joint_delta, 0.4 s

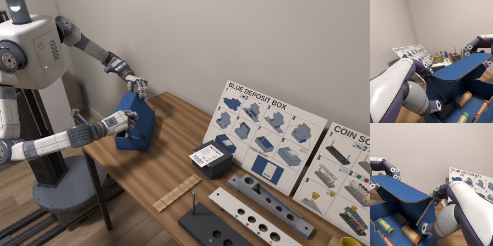R joints 12 35 2 100 98 -59 -31, 551 -225 922, 18 70 -69, 71 40 59, 44, tips 15 18 124, 24 77 126, 6 76 125, -10 40 66, -21 39 59. L joints 33 33 -52 115 20 -30 52, 537 -32 923, 29 -66 -69, -76 28 -59, 44, tips 16 -18 124, 24 -77 125, 7 -76 125, -10 -40 66, -21 -39 60. Torso joints 654. Base. Camera 914 -1066 1553, -12 80 -58, 99 15 0

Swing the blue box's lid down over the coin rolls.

R456481514492515503447499t502500500i500499500m500500500r500500500l500500500 L444492505490455537493499t502500501i500502500r500500500l501500500 B500500500
